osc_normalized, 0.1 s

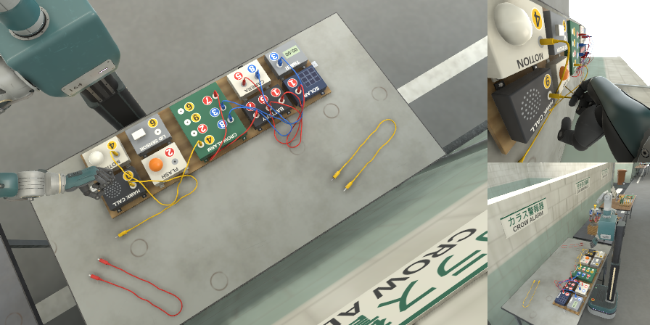R 247 -164 103, 68 23 -70, -26 96 6, 11, tips 18 28 107, 18 66 108, 6 43 74, -10 41 66, -22 39 59. Base. Camera 646 87 1187, -19 14 -97, 59 81 0

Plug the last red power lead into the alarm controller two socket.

[0.003, -0.001, -0.001, 0.000, 0.000, 0.000, 0.76, 0.000, 0.000, 0.000, 0.000, 0.000, 0.000, 0.000, 0.000, 0.000, 0.000, 0.000, 0.000, 0.000, 0.000, 0.000, -0.013, -0.039, 0.081]
